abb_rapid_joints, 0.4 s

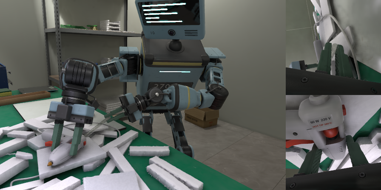R joints 117 39 -59 53 56 -84 31, 745 -456 61, 38 -16 -91, 39 92 -1, 45. L joints 106 -14 -83 73 41 -28 101, 501 -348 54, 28 -90 -34, 16 40 -90, 9. Torso joints 235. Camera 1255 -323 337, -96 14 -24, 13 99 3
T_ROB_R: MoveAbsJ [116.8,39.3,-59.1,53.5,55.6,-83.6,31.2], vmax, fine, tool0;
T_ROB_R: g_MoveTo 45.4;
T_ROB_L: MoveAbsJ [105.6,-14.2,-82.8,73.2,41.2,-28.0,100.5], vmax, fine, tool0;
T_ROB_L: g_MoveTo 9.2;
Set_torso [234.8];

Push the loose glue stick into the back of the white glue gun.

T_ROB_R: MoveAbsJ [116.3,40.1,-59.0,55.4,55.8,-84.3,32.1], vmax, fine, tool0;
T_ROB_R: g_MoveTo 35.8;
T_ROB_L: MoveAbsJ [108.1,-16.4,-84.3,66.5,47.8,-24.1,96.1], vmax, fine, tool0;
T_ROB_L: g_MoveTo 0.0;
